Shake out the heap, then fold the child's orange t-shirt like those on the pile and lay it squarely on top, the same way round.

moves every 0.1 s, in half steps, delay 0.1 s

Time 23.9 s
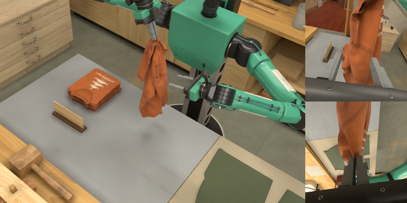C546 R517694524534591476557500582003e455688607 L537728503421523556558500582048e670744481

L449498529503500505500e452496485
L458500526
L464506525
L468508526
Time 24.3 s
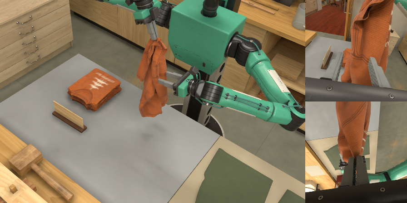C546 R517694524534591476557500582003e455687607 L527728508420521556558500582048e661743478

L468506526
L468506526
L472506522
L484502516
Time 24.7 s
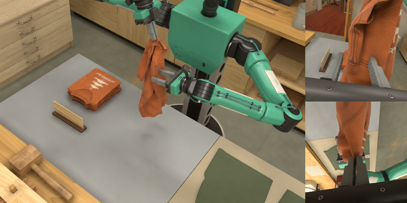C546 R517694524534591476557500582003e455687607 L520730513420521556558500582048e655744476

L495498507
hold
hold
hold
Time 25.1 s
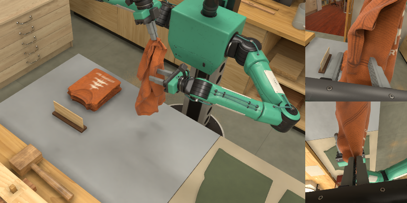C546 R517694524534591476557500582003e455687607 L519730514420521556558500582048e652743476

hold
hold
L502498502
hold
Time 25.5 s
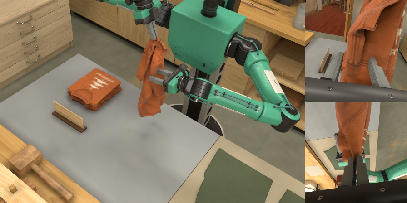C546 R517694524534591476557500582003e455687607 L519730514420521556558500582048e652743476

hold
L500498502
hold
hold
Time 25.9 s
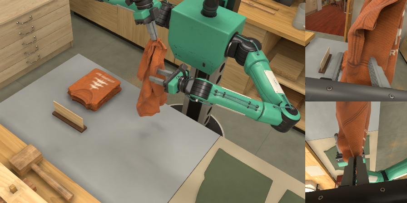C546 R517694524534591476557500582003e455687607 L519730514420521556558500582048e653743476

hold
hold
hold
hold
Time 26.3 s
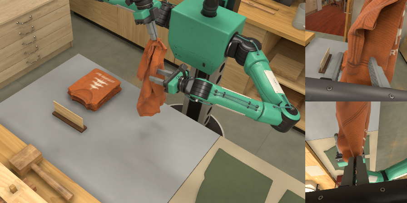C546 R517694524534591476557500582003e455687607 L519730514420521556558500582048e653743476

hold
hold
hold
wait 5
L500498502500500500488
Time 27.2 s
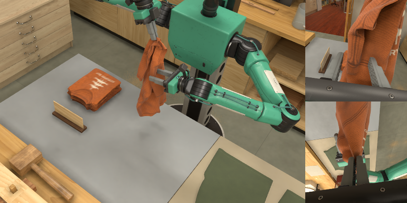C546 R517694524534591476557500582003e455687607 L519730514420521556558500582048e653743476

L500498502500500500476
L497498504
L497498504498500500490
L498498502498500500490
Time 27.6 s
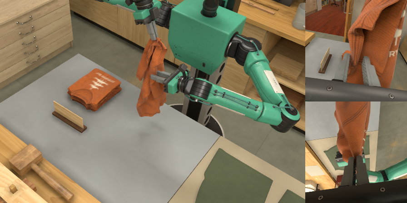C546 R517694524534591476557500582003e455687607 L518730514420521556558500582016e652744476

L498498502500500500497
hold
hold
L502498502500500500494
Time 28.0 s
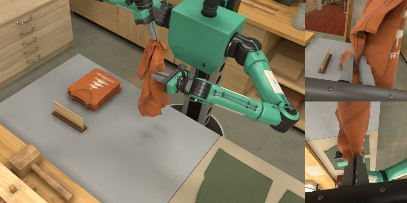C546 R517694524534591476557500582003e455687607 L518730513420521556558500582011e652743476

L500498502500500500494e500494498
Re503506496 Le498494500
hold
hold
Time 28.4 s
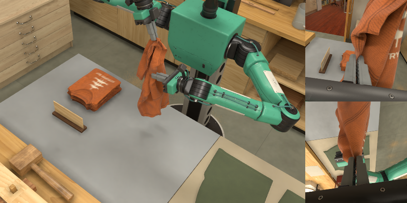C546 R517694524534591476557500582003e456689607 L518730513420521556558500582003e652743476

hold
hold
hold
hold
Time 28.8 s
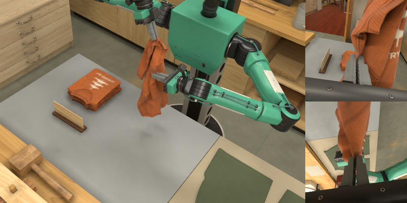C546 R517694524534591476557500582003e455688607 L518730513420521556558500582003e652742476

hold
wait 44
R497498504 L508490501495500493500
R495498505 L517480496490500486500
R495496509 L525474494487498482500
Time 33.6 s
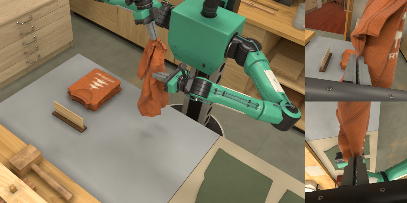C546 R516694524534591476557500582003e455688607 L519729513421524556558500582003e652741476

R495496509502500502500 L529472494485500480500
R493496509 L531466493483500475500
R493498509502502502500 L534464489482500473500
R491498509502502502500 L538460487480500471500e499430510
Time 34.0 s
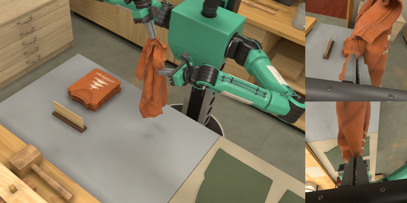C546 R515693525533591477557500582003e455688608 L524724511425540553557500582003e654730477

R490498511501500504500 L540458488478500469500
R490496511 L542456486478500469500
R490496511502500502500 L542456488478500469500
R489498508502500502500 L542456488476500468500
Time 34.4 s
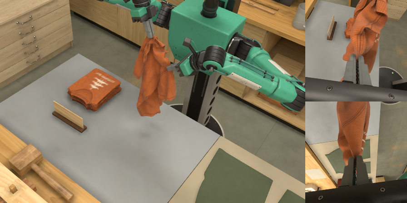C546 R513693526531592478557500582003e455688609 L533716507436563545557500582003e654716479

R489498508502500502500 L542456486476500468500
R490498511502500502500 L541458486478500469500e479440517
R492498511502500502500 L538460487482500471500e481444517
R493498509502500502500 L536462489483500475500
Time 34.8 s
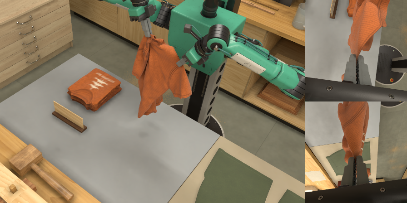C546 R511693528530593479557500582003e454688610 L542706503455584531557500582003e651703482

R493498507502500502500 L534466491483500477500
R495498505 L529472492485500480500
R495496507 L523476493488500484500
R497496506500502502500 L513484496493500491500
